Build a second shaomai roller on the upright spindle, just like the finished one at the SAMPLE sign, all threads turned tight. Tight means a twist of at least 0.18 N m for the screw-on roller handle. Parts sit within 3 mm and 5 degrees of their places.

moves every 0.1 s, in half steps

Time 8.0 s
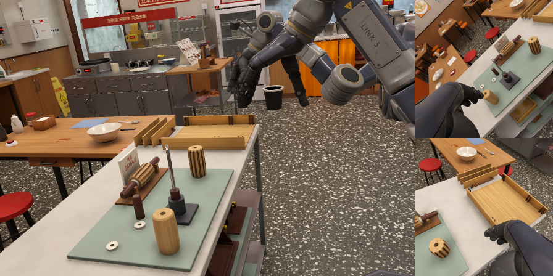C521 R516565535467586461465527590096t515488623i521606624m504606625r487607622l472604602e590561490 L529546414500600500591500457096t515512623i521394624m504394625r487393622l472396602e587552365

R504498502 L504498502
hold
R502494504500500502500
R498488510502502504500
R498480516504504508500e494506510
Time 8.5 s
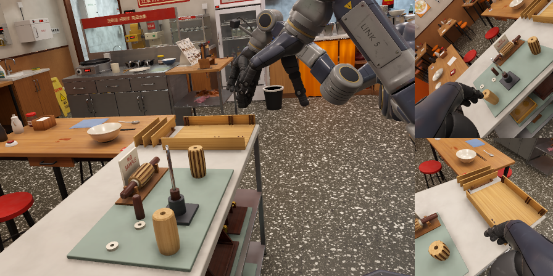C521 R516563536465586462465525590096t515488623i521606624m504606625r487607622l472604602e590561491 L529546414500600500591500457096t515512623i521394624m504394625r487393622l472396602e587552365

R496472520506504510500e490512518
R494466526508504512500e488512522
R494460530508504516500e488506522
R494452534510506518500e486510528
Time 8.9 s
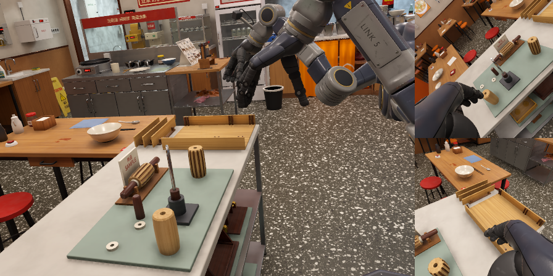C521 R514557541457584468466518592096t515488623i521606624m504606625r487607622l472604602e587563495 L529546414500600500590500457096t515512623i521394624m504394625r487393622l472396602e587552365

R494444536512506520500e484512534
R494440534514506520500e482512540
R496436534516504522500e482512544 L502498500
R496434532518504522500e484518548
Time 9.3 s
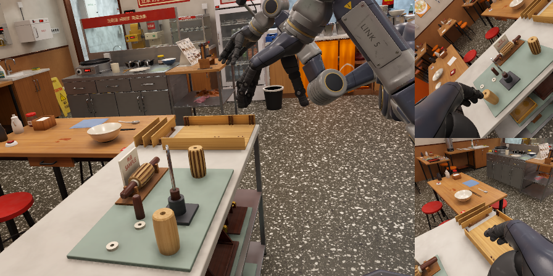C521 R511542550441579480468500595096t515488623i521606624m504606625r487607622l472604602e583565504 L529546414500600500591500457096t515512623i521394624m504394625r487393622l472396602e587552365

R496432528520504524500e484516552
R496432522524502522500e486516554
R498436516526500520500e488518560
R496440508526498520500e490518564
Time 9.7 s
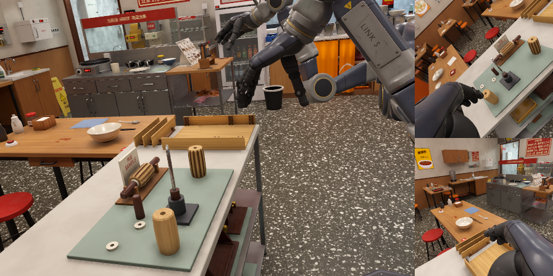C521 R509527554429570495471478593096t515488623i521606624m504606625r487607622l472604602e580569516 L529546414500600500590500457096t515512623i521394624m504394625r487393622l472396602e587552365

R494448502526496518500e492516570
R492460496528494514500e496518572
R488472488530492512500e500518572
R484486482530490506500e504514574
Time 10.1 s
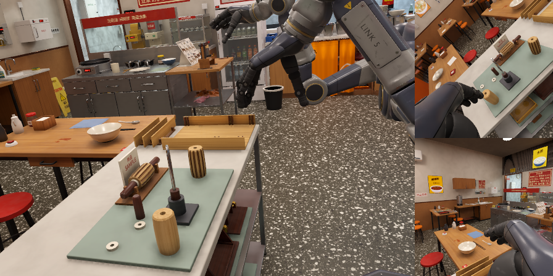C521 R505519553423563507470455584096t515488623i521606624m504606625r487607622l472604602e579572531 L529546414500600500591500457096t515512623i521394624m504394625r487393622l472396602e587553365

R482504480528488502500e508514574
R480520486526486498500e514514582
R488516514520484496500e520500598
R502498550510482496500e527482610
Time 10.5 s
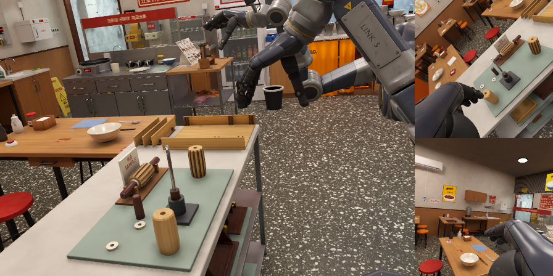C521 R501522553423563510461441571096t515488623i521606624m504606625r487607622l472604602e581574550 L529546414500600500591500457096t515512623i521394624m504394625r487393622l472396602e587553365

R518484568502480496500e535472610
R530484568500480494500e545468608
R538488564502480492500e556468604
R540496560502482492500e564468596
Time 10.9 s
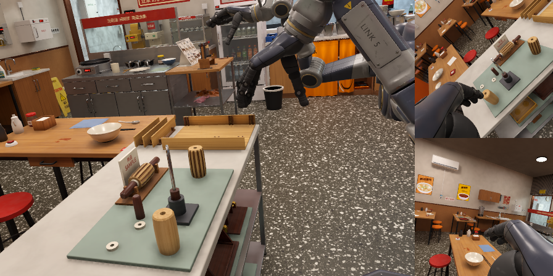C521 R507520567426567500448443564096t515488623i521606624m504606625r487607622l472604602e591568574 L529546414500600500590500457096t515512623i521394624m504394625r487393622l472396602e587553365

R542506558502486490500e574472590
R546516556500486486500e580470582
R552524552498488484500e586468574
R556528550496488484500e590472564
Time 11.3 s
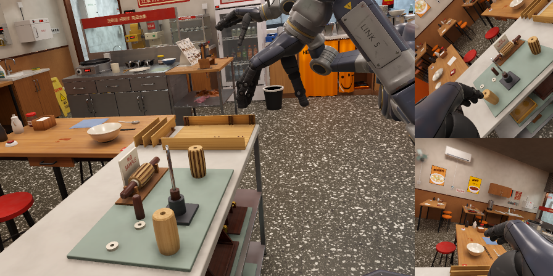C521 R517525579434575494437449558096t515488623i521606624m504606625r487607622l472604602e608561593 L529546414500600500591500457096t515512623i521394624m504394625r487393622l472396602e587553365

R558532548494490484500e590474554
R560534544492492482500e592474544 Le496500502
R560536540490494482500e588474534
R560534536488496484500e586472526
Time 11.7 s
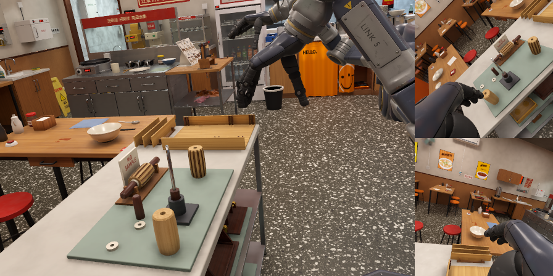C521 R530533588444582486428461557096t515488623i521606624m504606625r487607622l472604602e629556603 L529546414500600500591500457096t515512623i521394624m504394625r487393622l472396602e587553365

R562536532486496484500e586478520
R562534530484498486500e584480514
R560530526484498488500e578476506
R556528522484500488500e570480502
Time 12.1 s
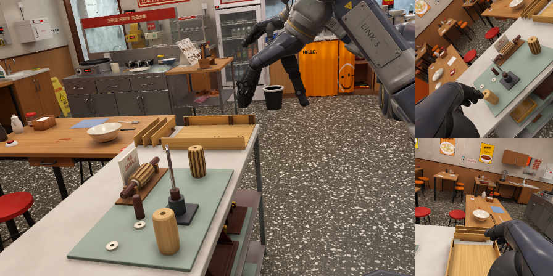C521 R543541594453585475424476560096t515488623i521606624m504606625r487607622l472604602e648551607 L530546414500600500591500457096t515512623i521394624m504394625r487393622l472396602e587553365

R552526520484502488500e560482498
R548522516484502490500e556482496
R544526516484502492500e550488494
R538526514484504492500e542492494
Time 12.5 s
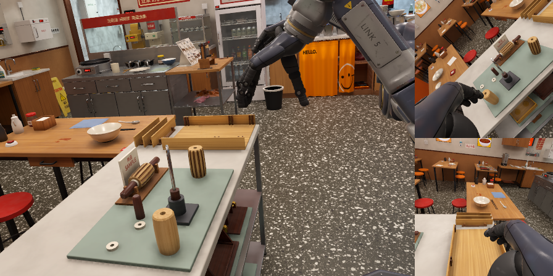C521 R553547598459585466424489564096t515488623i521606624m504606625r487607622l472604602e661547606 L529546414500600500590500457096t515512623i521394624m504394625r487393622l472396602e587553365

R534526510486504492500e534494494
R528524508488504494500e528494494
R522520508488504494500e522492494
R516514506492502496500e514496496
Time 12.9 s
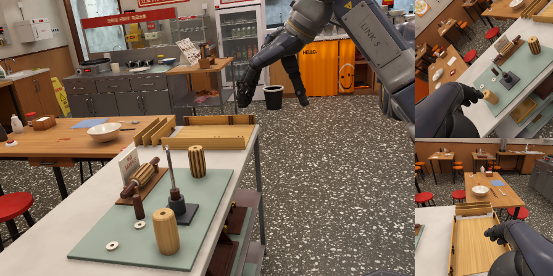C521 R558552599462583459425499567096t515488623i521606624m504606625r487607622l472604602e668546605 L529546414500600500591500457096t515512623i521394624m504394625r487393622l472396602e587553365

R510506502496502498500e506498498
Re502500500
hold
hold
R502500500
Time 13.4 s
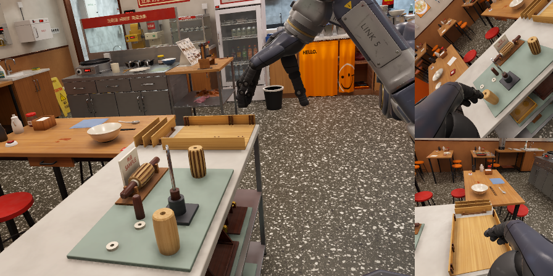C521 R559552599462583458426500567096t515488623i521606624m504606625r487607622l472604602e669546604 L529546414500600500591500457096t515512623i521394624m504394625r487393622l472396602e587553365

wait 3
R504498498
hold
R504498500
hold
hold
Re496508502
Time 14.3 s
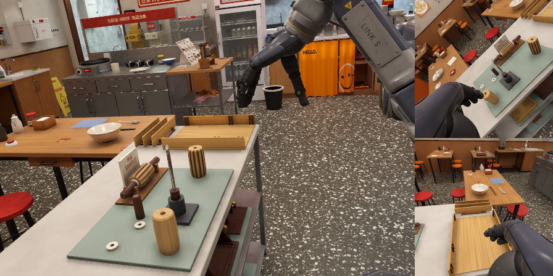C521 R559552599462583458426500567096t515488623i521606624m504606625r487607622l472604602e669546604 L529546414500600500591500457096t515512623i521394624m504394625r487393622l472396602e587553365

Re486522506
Re474538510
hold
hold
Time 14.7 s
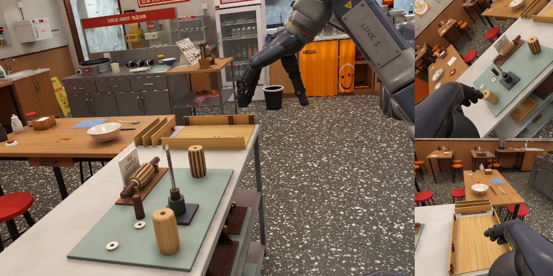C521 R559552600462583458426500567096t515488623i521606624m504606625r487607622l472604602e666552606 L529546414500600500590500457096t515512623i521394624m504394625r487393622l472396602e587552365

hold
hold
B501502500
B504507500
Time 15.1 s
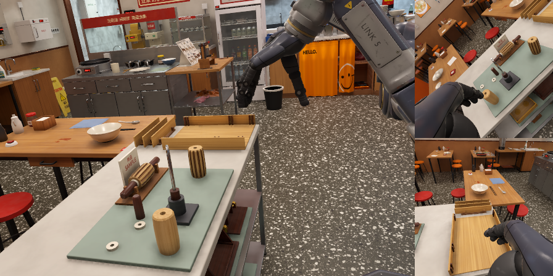C521 R559552599462583458426500567096t515488623i521606624m504606625r487607622l472604602e665552605 L529545414500600500591500457096t515512623i521394624m504394625r487393622l472396602e586553365

B508516500
B512525500
B516533500
B520541500
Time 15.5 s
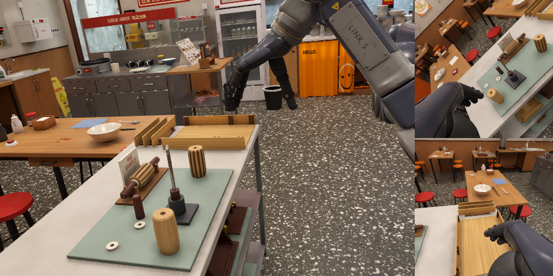C521 R551552593462583458426500567096t515488623i521606624m504606625r487607622l472604602e656552599 L521545407500600500590500457096t515512623i521394624m504394625r487393622l472396602e578553358

B523547500
B526552500
B528556500
B529559500
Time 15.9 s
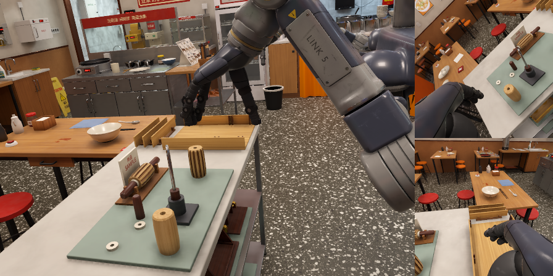C521 R533552579462583458426500567096t515488623i521606624m504606625r487607622l472604602e637552583 L504545394500600500591500458096t515512623i521394624m504394625r487393622l472396602e558552342

B529560500
B529560500
B529559500
B528557500
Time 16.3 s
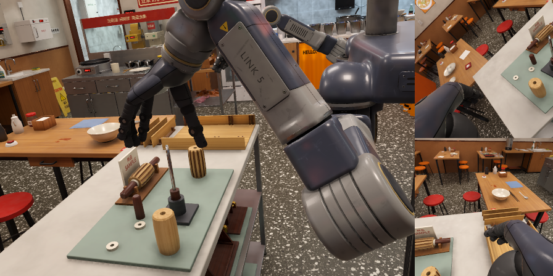C521 R507552558462583458426500567096t515488623i521606624m504606625r487607622l472604602e614552564 L478546372500600500590500457096t515512623i521394624m504394625r487393622l472396602e535552323

B526553500
B523547500
B520541500
B517534500
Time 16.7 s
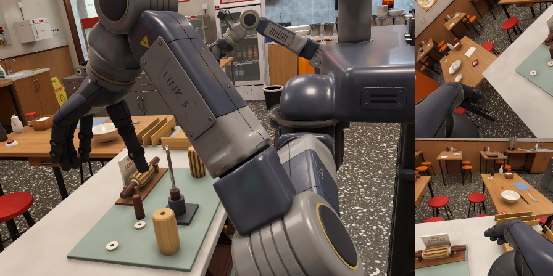C521 R488552543463583459426500567096t515488623i521606624m504606625r487607622l472604602e596552549 L459546357501600500590500457096t515512623i521394624m504394625r487393622l472396602e517553309

B513527500
B509518500
B504509500
hold
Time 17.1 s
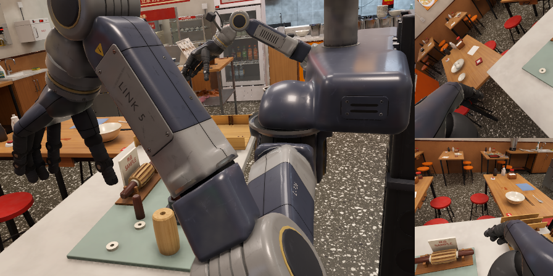C521 R481552537463583459426500567096t515488623i521606624m504606625r487607622l472604602e588552543 L451546351501600500591500457096t515512623i521394624m504394625r487393622l472396602e509552303

hold
hold
hold
hold
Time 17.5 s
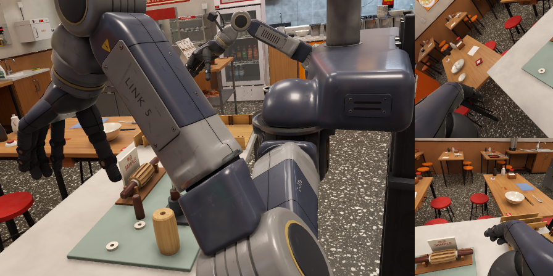C521 R482552538462583458426500567096t515488623i521606624m504606625r487607622l472604602e588552543 L453545352500600500590500457096t515512623i521394624m504394625r487393622l472396602e509552303

hold
hold
hold
E497501
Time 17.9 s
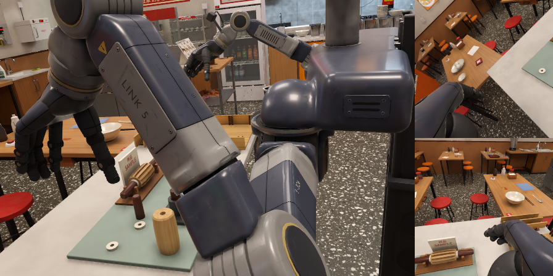C521 R482552537462583458426500567096t515488623i521606624m504606625r487607622l472604602e588552543 L452546352500600500590500457096t515512623i521394624m504394625r487393622l472396602e509553303

E479504
E450510
E423515
E412517
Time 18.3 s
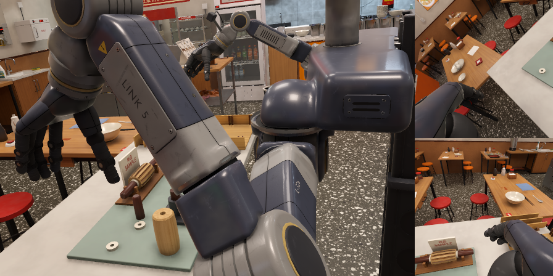C521 R482552537462583458426500567096t515488623i521606624m504606625r487607622l472604602e588552543 L452546352500600500590500457096t515512623i521394624m504394625r487393622l472396602e509553303

E423515
E451509
hold
hold
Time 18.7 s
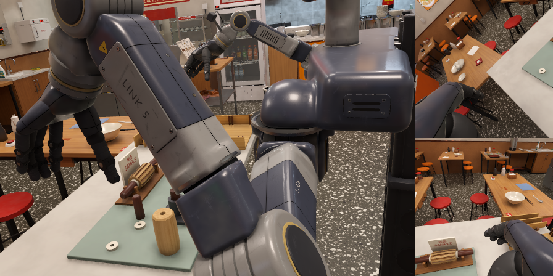C521 R482552537462583458426500567096t515488623i521606624m504606625r487607622l472604602e588552543 L452546352500600500590500457096t515512623i521394624m504394625r487393622l472396602e509553303

hold
hold
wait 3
Li499500500m500508500r500502501
Li497500500m500530494r500525500l501510505
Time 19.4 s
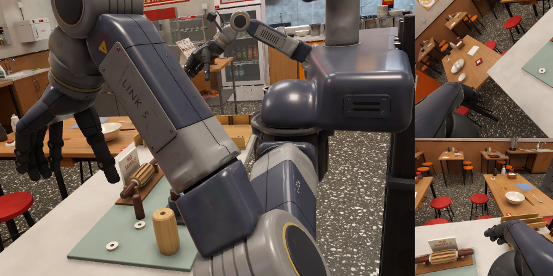C521 R482552537462583458426500567096t515488623i521606624m504606625r487607622l472604602e588552543 L452546352500600500590500457096t515512623i520394624m504399625r488395622l472396602e509553303

Li495500500m501553474r501555484l504540505
Li495500500m502551454r502559458l507562483
Lm502529458r502537446l506551456
Lm501509476r501512463l503523457
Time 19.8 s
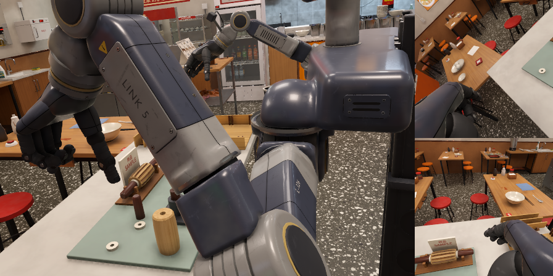C521 R482552537462583458426500567096t515488623i521606624m504606625r487607622l472604602e588552543 L452546352500600500591500457072t515512623i515395624m506456579r490460574l479462575e509553303

Lm500501492r501501485l500501476
Lr500499497l500499492
Lm500500499r500500498l500500496
Lr500500499l500500498
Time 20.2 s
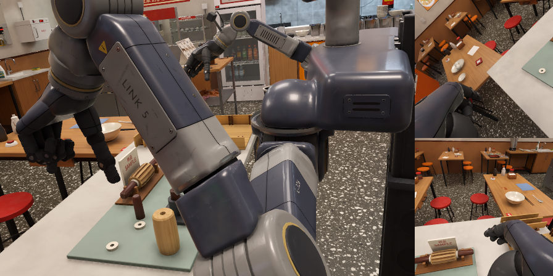C521 R482552537462583458426500567096t515488623i521606624m504606625r487607622l472604602e588552543 L452546352500600500590500457072t515512623i515395624m506456575r490460566l478461560e509553303

Rt500501500i500499500m500499500r500499500 Lt500499500i500502501l500500499
R501508497500502500500t500509501i500491501m500491500r500491500l500493504 L500504504t500491502i500515502
R502520495500506500500i500487501m500488500r500488500l500491505 L497514512502498499500t500488501i500517499
R505544491500512500500t500508501i500493501m500489500r500489500l501491504 L490530527506494499500t500486499i500513496
R506570489500520500500t500506500i500496500m500495500r500495500l501496502 L485546543511490499500t500489495i500510486
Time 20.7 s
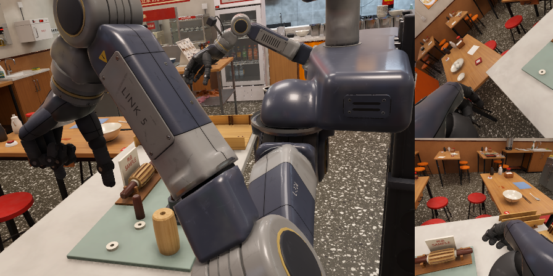C521 R482557536461583460429500571082t515497624i521594626m504595625r488595622l472596607e590554543 L451549355501600502591500459051t515500624i515412623m506456574r490460566l478461560e508555303

R506588484500524500500t500505501i500498500m500499500r500498500e529528495 L479560554513490499500t500489489i501511484
R507600481500528500500t500514501i500492500m500498500 L476570562513488499500t500488484
R507604481500528500500t500504500i500499500 L475574565513486499500t500494490e482540509
R506604480501528502500t500509500i500497500m500496500 L475572565514486498500t500495492i500501499e481538511
